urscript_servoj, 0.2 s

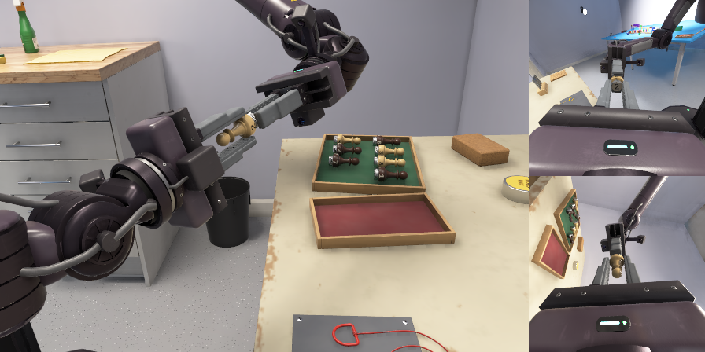R joints 34 -12 -32 63 -64 12 85, 444 284 192, -16 98 13, -23 -16 96, 26. L joints 4 92 -30 95 -5 75 -138, 439 317 196, 14 -98 -13, -95 -10 -28, 19. Torso joints 691. Camera 803 -10 350, -67 61 -43, 69 72 -5
servoj([0.5856, -0.2056, -0.5569, 1.0961, -1.1225, 0.2126, 1.4861]) # right
rq_move(196) # right
servoj([0.0645, 1.6059, -0.5264, 1.6647, -0.0902, 1.3080, -2.4018]) # left
rq_move(211) # left
set_torso([0.691])

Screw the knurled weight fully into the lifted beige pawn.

servoj([0.5851, -0.2069, -0.5577, 1.0944, -1.1216, 0.2181, 1.4791]) # right
rq_move(255) # right
servoj([0.0650, 1.6059, -0.5278, 1.6679, -0.0869, 1.3052, -2.3982]) # left
rq_move(183) # left
